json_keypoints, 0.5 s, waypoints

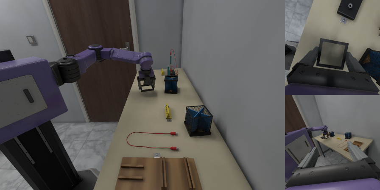R 352 -173 301, 2 100 -7, 100 -3 -4, 94. L 188 665 54, -23 20 -95, 68 73 0, 87. Base. Camera 749 7 444, -60 65 -47, 76 64 -9
{"right": {"points": [348.8, -292.5, 309.5, 294.9, -171.2, 303.7, 408.7, -174.4, 298.7]}, "left": {"points": [215.4, 640.3, 168.4, 224.5, 704.1, 53.9, 151.8, 625.6, 54.4]}, "base": [0.0, 0.0, 0.000]}

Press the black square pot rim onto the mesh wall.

{"right": {"points": [349.2, -292.5, 309.4, 295.2, -171.2, 303.6, 409.1, -174.4, 298.6]}, "left": {"points": [346.3, 571.1, 224.9, 387.9, 614.7, 110.4, 292.2, 599.1, 110.7]}, "base": [-0.1, 0.0, 0.000]}
